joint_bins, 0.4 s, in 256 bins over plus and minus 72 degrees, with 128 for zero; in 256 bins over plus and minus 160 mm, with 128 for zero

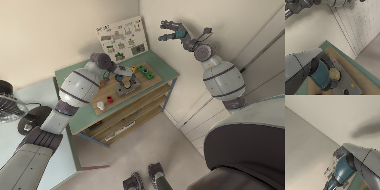R joints 16 42 16 120 -112 28 -110, 680 -373 366, 56 83 -1, 83 -56 6, 119, tips 21 -14 152, 30 130 154, 6 130 155. L joints 65 17 -52 94 65 -76 -39, 652 -120 72, 7 0 -100, 4 100 1, 38, tips 21 -26 153, 30 -85 155, 6 -84 154. Torso joints 499. Base. Camera 168 -28 653, 50 -22 -84, -40 -92 0

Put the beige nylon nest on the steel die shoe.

128 128 128 128 128 128 128 255 128 128 128 128 128 128 128 128 128 126 130 128 132 125 132 127 51 128 128 128 128 128 128 128 128 128 128 128 128 128
